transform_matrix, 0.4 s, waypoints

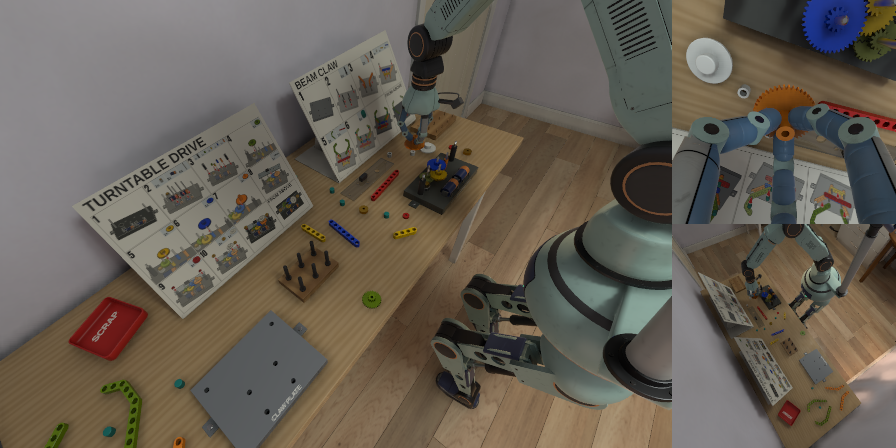R 445 -146 821, -1 0 -100, 19 98 0, 9, tips 0 -11 146, 11 6 146, -12 6 146. Base. Camera 95 562 1355, 46 -46 -76, -76 -65 -6
matrix: -0.981 0.194 -0.006 0.445 0.194 0.981 0.000 -0.146 0.006 -0.001 -1.000 0.821; gripper: 0.009; thumb: 0.000 -0.011 0.146; index: 0.011 0.006 0.146; middle: -0.012 0.006 0.146
base: 0.000 0.000 0.000

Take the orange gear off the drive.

matrix: -0.999 0.052 0.005 0.451 0.052 0.999 0.001 -0.145 -0.005 0.002 -1.000 0.764; gripper: 0.000; thumb: 0.000 -0.005 0.143; index: 0.001 0.001 0.140; middle: -0.002 0.001 0.140
